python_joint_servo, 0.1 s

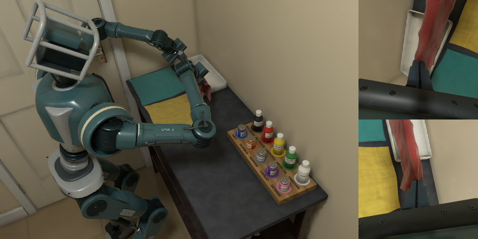R joints 72 30 -68 102 -130 76 -16, 568 -56 978, 59 26 -77, 81 -20 55, 2. L joints 97 32 -99 91 -115 67 -35, 613 128 980, 57 -2 -82, -80 19 -56, 2. Torso joints 369. Base. Camera -149 -1012 1897, 37 62 -69, 80 -59 -11
right.servo_j([1.253, 0.531, -1.191, 1.786, -2.273, 1.318, -0.279])
right.gripper.move(0.002)
left.servo_j([1.701, 0.562, -1.732, 1.597, -2.002, 1.166, -0.610])
left.gripper.move(0.002)
torso.move(0.369)
base.move(0.000, 0.000, 0.000)

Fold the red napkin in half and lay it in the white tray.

right.servo_j([1.273, 0.421, -1.218, 1.656, -2.334, 1.279, -0.295])
right.gripper.move(0.000)
left.servo_j([1.683, 0.600, -1.732, 1.529, -2.026, 1.096, -0.680])
left.gripper.move(0.000)
